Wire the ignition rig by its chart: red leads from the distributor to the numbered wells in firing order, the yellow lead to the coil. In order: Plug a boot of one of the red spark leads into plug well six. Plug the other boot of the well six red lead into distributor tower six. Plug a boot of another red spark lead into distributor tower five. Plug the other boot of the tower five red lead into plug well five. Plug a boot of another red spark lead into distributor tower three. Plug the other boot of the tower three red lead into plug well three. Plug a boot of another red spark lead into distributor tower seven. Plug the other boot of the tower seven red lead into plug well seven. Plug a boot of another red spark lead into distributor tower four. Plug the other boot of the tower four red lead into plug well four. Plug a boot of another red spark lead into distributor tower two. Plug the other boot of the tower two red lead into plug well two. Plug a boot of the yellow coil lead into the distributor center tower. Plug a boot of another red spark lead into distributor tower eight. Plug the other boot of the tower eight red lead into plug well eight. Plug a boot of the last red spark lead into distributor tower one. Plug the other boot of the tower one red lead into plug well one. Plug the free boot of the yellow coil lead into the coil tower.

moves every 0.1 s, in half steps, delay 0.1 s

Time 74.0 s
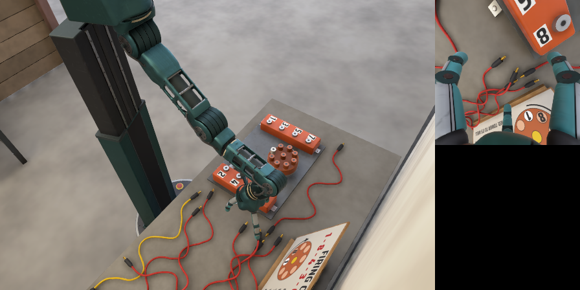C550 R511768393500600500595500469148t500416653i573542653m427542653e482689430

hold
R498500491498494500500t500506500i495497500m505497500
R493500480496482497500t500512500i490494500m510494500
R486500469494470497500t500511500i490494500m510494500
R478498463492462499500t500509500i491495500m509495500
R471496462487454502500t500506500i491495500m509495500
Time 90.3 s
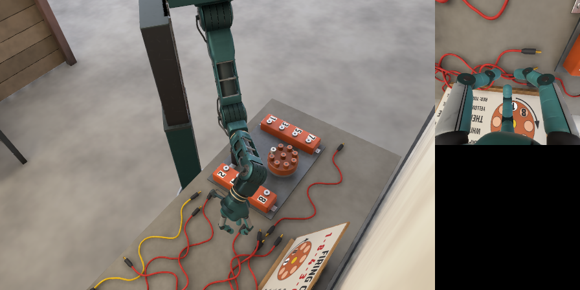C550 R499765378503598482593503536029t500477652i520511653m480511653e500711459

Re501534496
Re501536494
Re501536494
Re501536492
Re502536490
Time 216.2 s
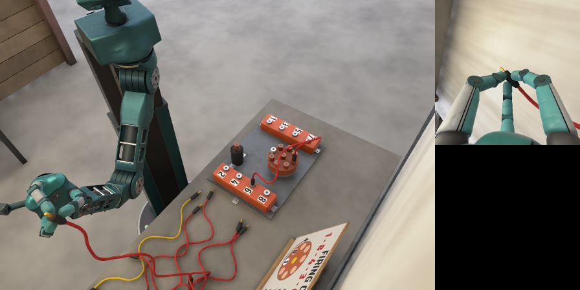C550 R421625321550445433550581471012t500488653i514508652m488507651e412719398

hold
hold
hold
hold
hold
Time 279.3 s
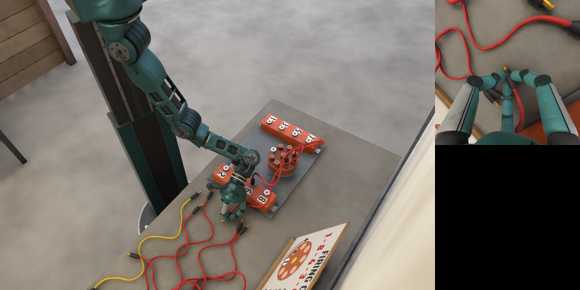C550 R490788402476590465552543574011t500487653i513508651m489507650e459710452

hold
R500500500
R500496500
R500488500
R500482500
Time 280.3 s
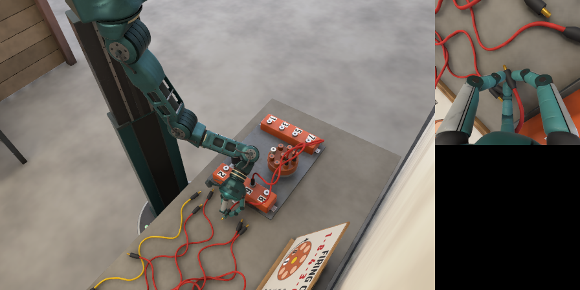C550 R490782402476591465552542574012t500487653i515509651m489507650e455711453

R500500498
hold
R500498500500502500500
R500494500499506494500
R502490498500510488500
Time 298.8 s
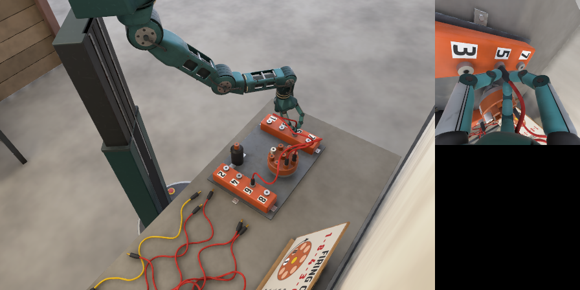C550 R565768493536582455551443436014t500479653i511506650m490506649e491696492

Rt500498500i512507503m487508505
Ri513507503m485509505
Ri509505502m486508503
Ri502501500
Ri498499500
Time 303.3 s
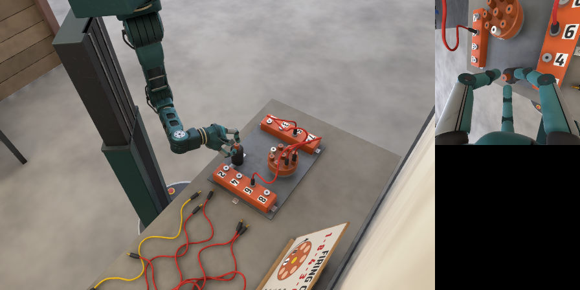C550 R497749454558577527430564468030t500477653i520512653m480512652e431714495

R463544395
R468540411
R476532432
R483524450
R491514474
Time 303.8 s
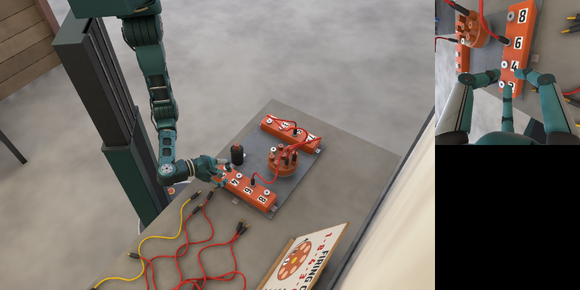C550 R488759429559576526430564469030t500477653i520512653m480512652e437716474

hold
hold
R502500502500500500500
hold
R500500500 B499500500
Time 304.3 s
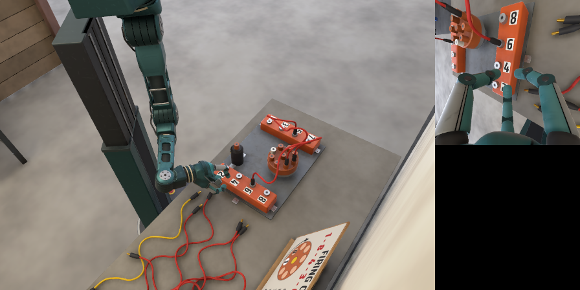C550 R487761426558577526430564469030t500477653i520512653m480512652e437716470

B491500500
B477500500
B461500500
B450500500
B445500500
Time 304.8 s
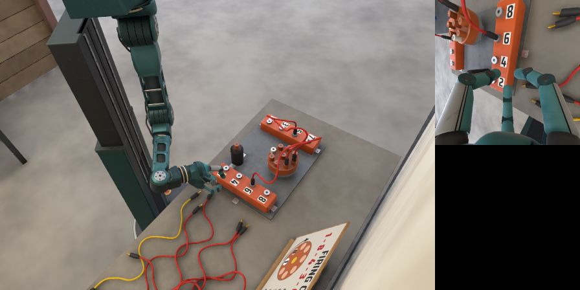C550 R480762426558577526429563469030t500477653i520512653m480512652e429716470

B447500500
B456500500
B471500500
B487500500
hold
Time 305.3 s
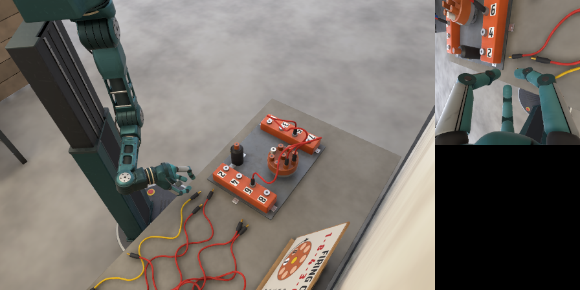C550 R453761425559577526430564469030t500477653i520512653m480512652e404716470

hold
hold
hold
hold
R498504500
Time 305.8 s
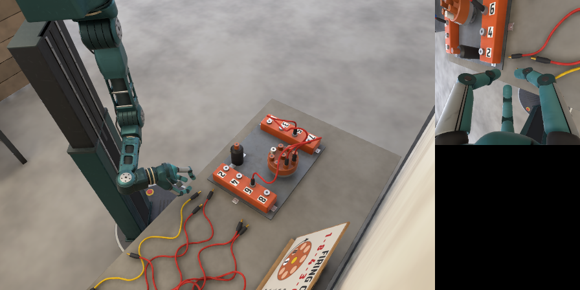C550 R454761425558577526429564469030t500477653i520512653m480512652e404716470

R502518500e500516500
R504530501e500532500
R502532500e500538502
R498522500e500528500
R498510500
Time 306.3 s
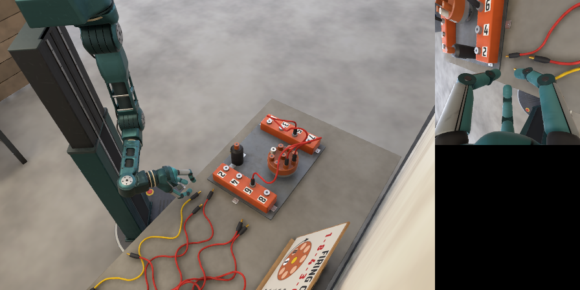C550 R454766425558577526429564469030t500477653i520512653m480512652e404721470

hold
hold
hold
R512518492503492496500
R523534486503484493500
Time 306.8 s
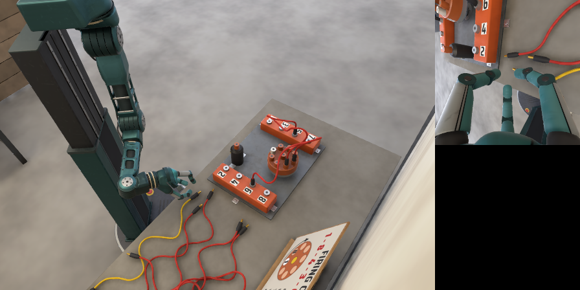C550 R454768425558577526430564469030t500477653i520512653m480512652e404722470

R528540483503480493500
R527536485503482493500
R520524490503488494500
R511512496500494498500
hold
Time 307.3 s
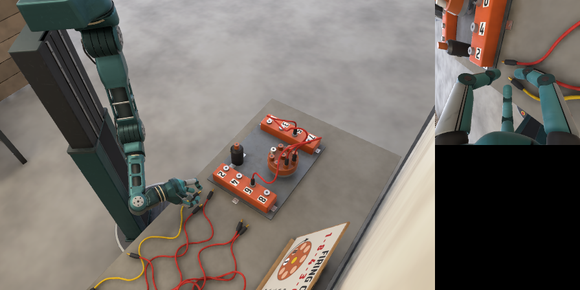C550 R460776422559572537439569462030t500477653i520512653m480512652e407719454

R500502502500498500500
hold
R500500500500500500500
hold
hold
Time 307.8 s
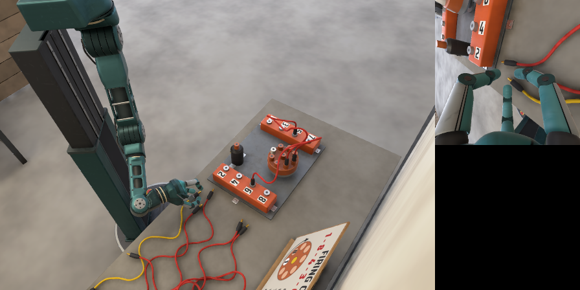C550 R460777422558572538440569461030t500477653i520512653m480512652e407719452

R500500500
hold
R502502500t500502500i498499500m502499500
R518512503t500504499i495497498m504498499
R535526509t500502500i498499500m501499500
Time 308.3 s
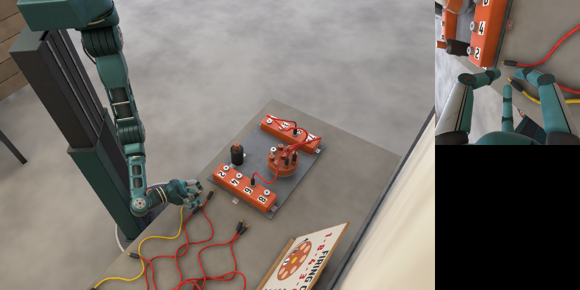C550 R460777422558572538440569461029t500477653i520511653m480511652e407719452

R546534513
R548538515
R536538515
R520534514
R508526510
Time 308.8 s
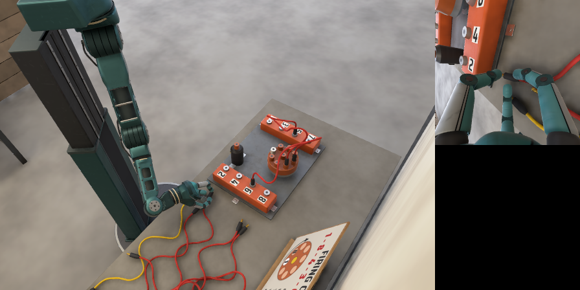C550 R471785426558572538440569461025t500479653i518510653m482511652e412717448

R505518507
R501512504
hold
Rm496502502
Rm495503503
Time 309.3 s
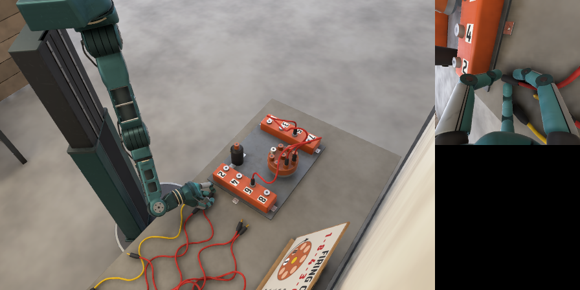C550 R472789427558572538439569461023t500479653i518510653m485509651e414715445

Rt500509500i491495500m509495500
Ri484491493m518489488
hold
Ri487493493m517490488
Ri487493494m515491490
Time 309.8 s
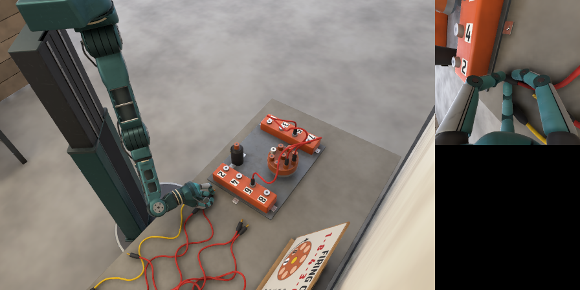C550 R472789427558572537440569461014t500487653i516509653m487507651e413715445

Ri487494494
Ri487494494m514491491
Ri487494494
Ri487494494m514491491
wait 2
R501500504
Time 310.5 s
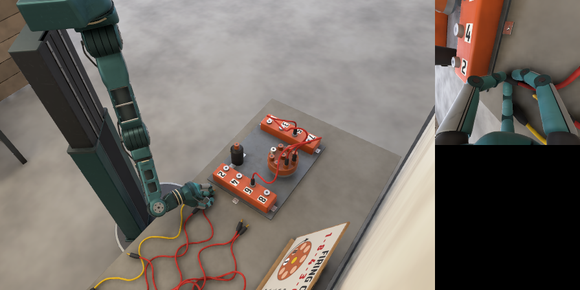C550 R472789427558572537440569461013t500488653i516509653m488507650e413715445

R501496504
R499492504
R500486500
R500482500m515491490
R500478500m516491490
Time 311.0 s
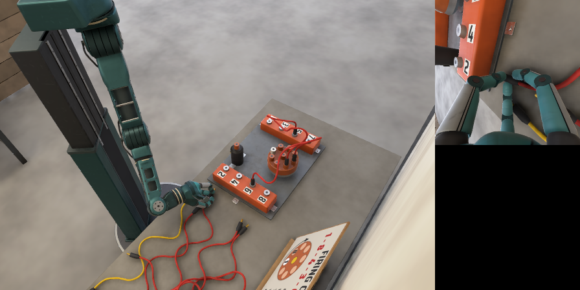C550 R472787427558572538439569461014t500488653i516509653m488507650e413717448

R500478500
R500482502m516491489
R500490502i486492493m516491489
hold
hold
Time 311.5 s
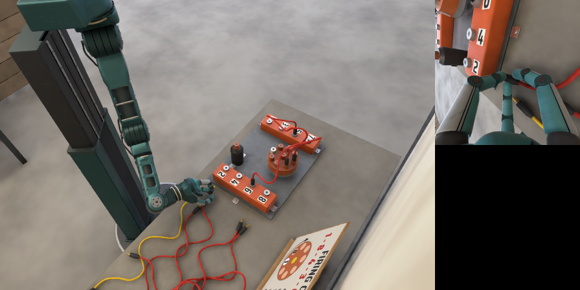C550 R472783427558572538439569461014t500488653i517510653m489507650e411718452

R498482498498500502500
R496462497
R494444499
R492434499
R492424499505502495500
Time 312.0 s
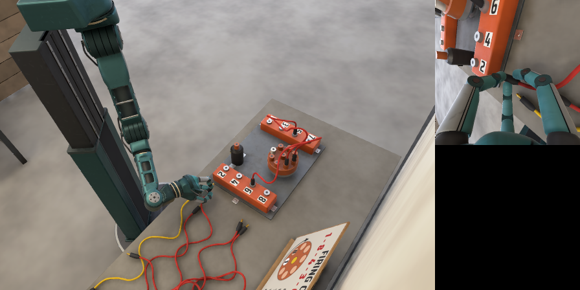C550 R471776427558573537439568460014t500488653i517510653m489507650e410720457

R492420499512504490500
R492418499517506487500
R494418499519508485500
R496418501521508484500
R495420503521506484500
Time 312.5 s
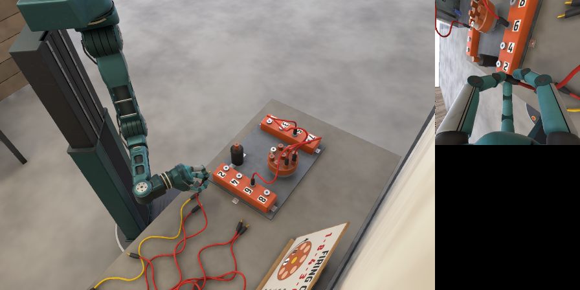C550 R470755426565564541443577470014t500488653i517510653m489507650e407721461

R497420506520500481500
R499420506520496481500
R501420506520496479500
R502420509518498481500
R504420511518500481500
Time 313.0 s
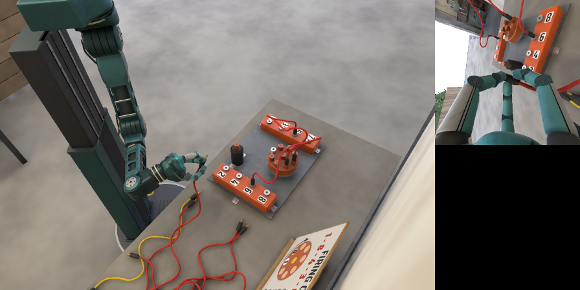C550 R469733428574545551456589486014t500488653i517510653m489507650e407721461

R508420514520502481500
R511420516520502481500
R515422517519502483500
R519424520517502483500
R522424522517504483500
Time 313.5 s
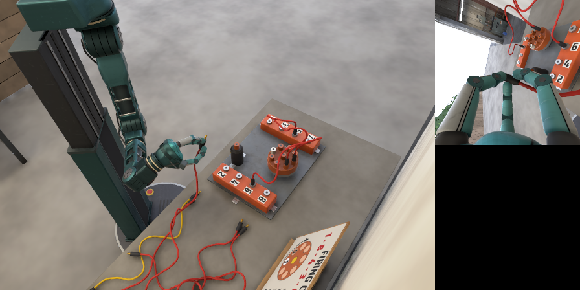C550 R472711432580524555471596501014t500488653i517510653m489507650e406721464

R528426526517504483500
R530428526517502483500
R532428526517502483500
R532428526517502483500
R533430529515502486500
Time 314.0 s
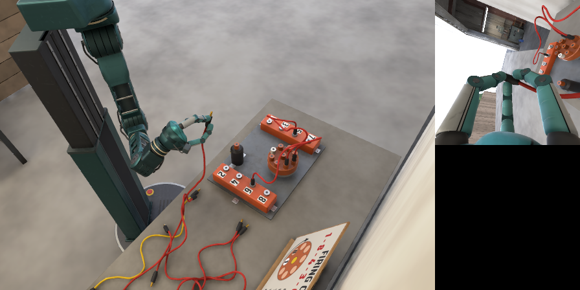C550 R479691438583503556485597517014t500488653i517510653m489506650e407722469

R533432529510502490500
R530436524505502493500
R525444521
R517458515
R512470510
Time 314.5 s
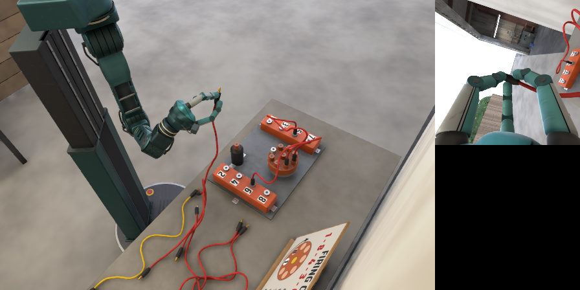C550 R487674445583493555492597525014t500488653i517510653m489506650e408722470

R507484505
hold
hold
hold
hold
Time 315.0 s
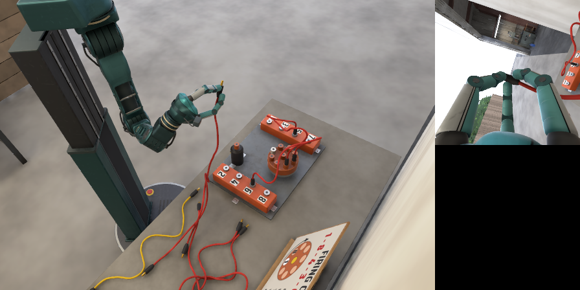C550 R489670446584492554493597525014t500488653i517510653m489506650e409722469

hold
hold
hold
hold
hold
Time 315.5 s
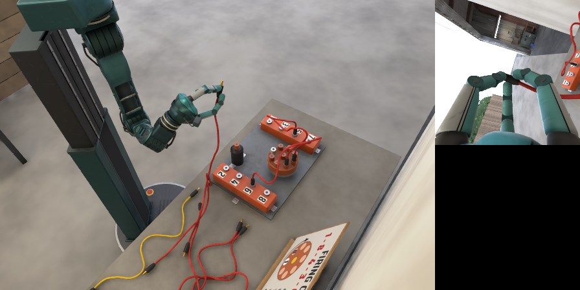C550 R489670446584492554493597525014t500488653i517510653m489506650e409722469

hold
hold
hold
hold
hold
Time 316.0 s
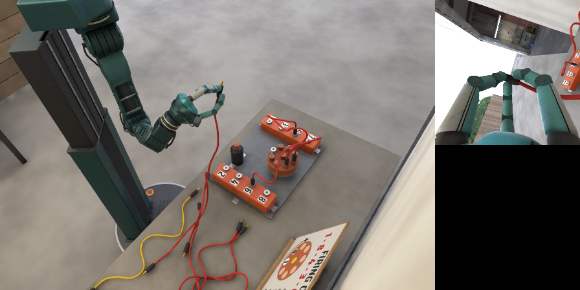C550 R489670446584492554493597525014t500488653i517510653m489506650e409722469

hold
hold
hold
hold
hold
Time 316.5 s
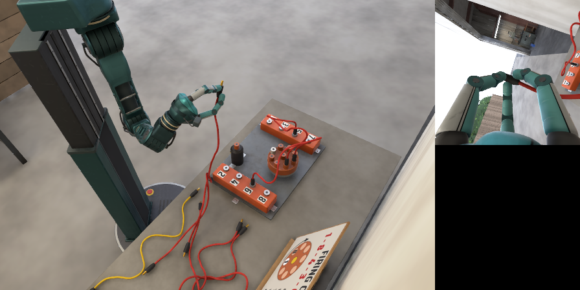C550 R489670446584492554493597525014t500488653i517510653m489506650e409722469

hold
hold
hold
hold
hold
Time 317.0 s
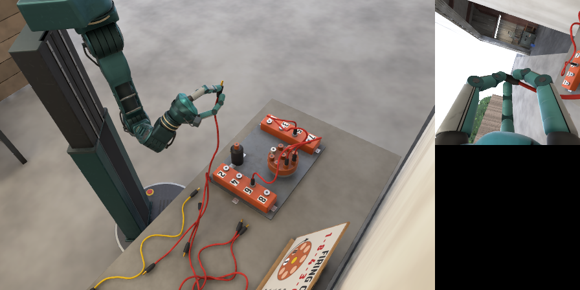C550 R489670446584492554493597525014t500488653i517510653m489506650e409722469

hold
hold
hold
hold
hold
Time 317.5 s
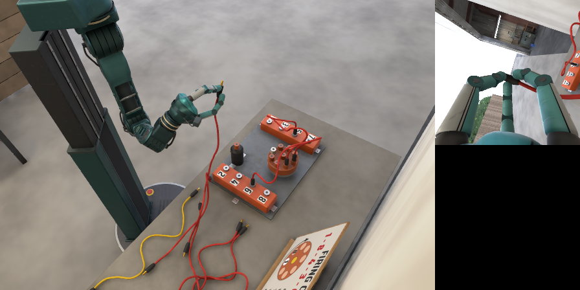C550 R489670446584492554493597525014t500488653i517510653m489506650e409722469

hold
hold
hold
hold
R496430491474502487500
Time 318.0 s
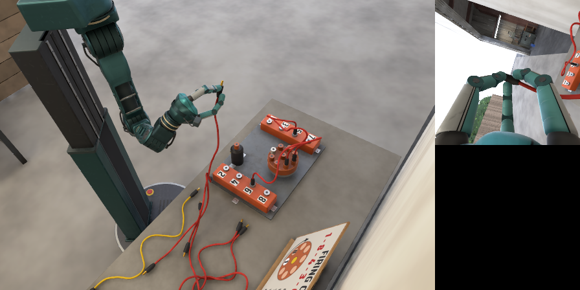C550 R489670446584492554493597525014t500488653i517510653m489506650e409722469

R491380482457504478500
R488454475487504493500
R486550475524504513500
R486504479506504503500
R485418483472504489500
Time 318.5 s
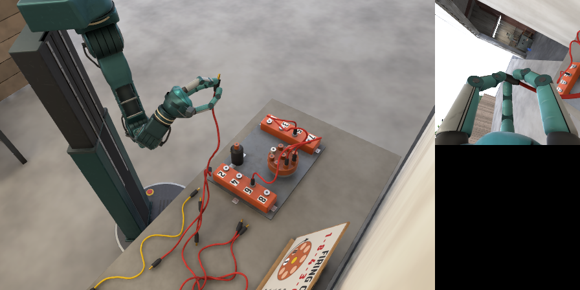C550 R487662441585494553497599517014t500488653i517510653m489506650e412721462

R488464479489504496500
R491552472524504511500
R489508473507504503500
R485420481474504489500
R487464481491504496500
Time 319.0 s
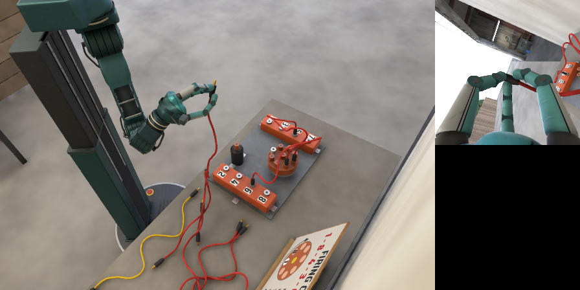C550 R483657435587494550498599514014t500488653i517510653m489506650e413719456

R488550475527504509500
R488506477510502502500
R487420481474502489500
R488464477491504494500
R489550473528504505500
